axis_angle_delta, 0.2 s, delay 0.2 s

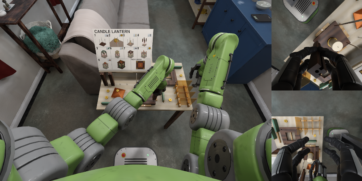R 495 -347 1106, 0 0 -100, -100 -1 0, 40, tips 19 -28 147, 18 28 147, -18 28 147, -18 -28 147. L 493 -139 988, 0 0 -100, 70 71 0, 0, tips 18 8 145, 18 -6 145, -18 -7 145, -18 8 145. Base. Camera 101 -2 1676, 50 0 -87, 0 -100 0

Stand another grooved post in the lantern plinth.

right position: 0.0 0.0 0.0; gripper: 4.0; index: 0.0 0.0 0.0; middle: 0.0 0.0 0.0; ring: 0.0 0.0 0.0
left position: -0.1 0.0 -5.5; rotation: -0.88 -0.47 -0.06 0.3; thumb: -0.1 -1.0 -0.5; index: 0.2 1.5 -0.8; middle: 0.2 1.7 -0.9; ring: 0.2 -1.7 -0.9
base: 0.0 0.0 0.0
